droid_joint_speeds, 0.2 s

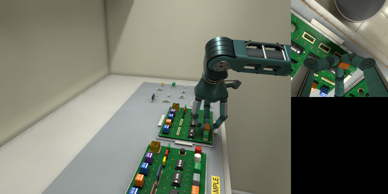R joints -1 2 94 -40 -100 -87, 379 -66 51, 0 0 -100, 15 99 0, 8, tips 0 -9 150, 11 6 151, -13 8 151. Torso joints 826. Base. Camera 560 524 388, 1 -92 -38, -100 -1 0

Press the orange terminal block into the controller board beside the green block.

[0.02, -0.02, 0.00, 0.00, 0.03, 0.00, 1.00, 0.000, 0.000, 0.000, 0.000, 0.000, 0.000, 0.000, 0.000, 0.000, 0.000, 0.000, 0.000, 0.00]
